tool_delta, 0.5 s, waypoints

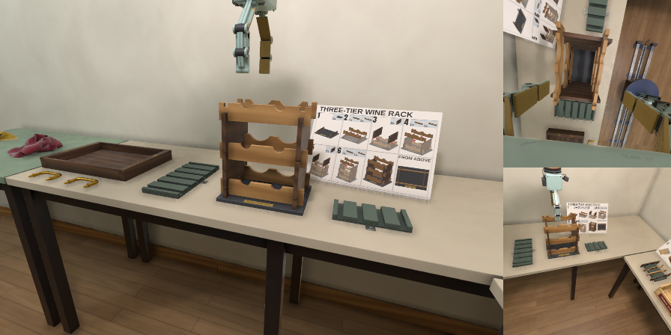R 9 -1 783, 0 100 0, -33 0 -94, 176. Base. Camera 377, 0 33 94, 100 -1 0

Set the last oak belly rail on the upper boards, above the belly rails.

done
